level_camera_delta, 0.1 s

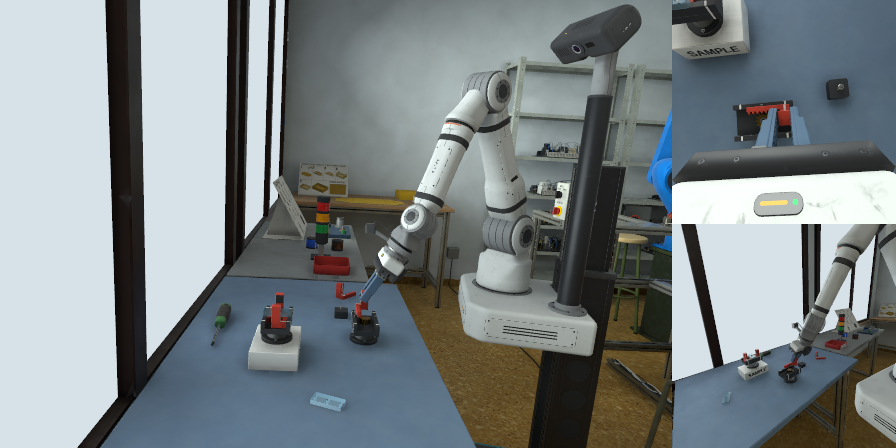R 93 370 1070, -53 85 -1, -2 1 100, 15. Base. Camera 469, 1 18 98, 100 -6 0

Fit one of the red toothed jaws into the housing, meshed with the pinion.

R501503500500500500485 B500500500
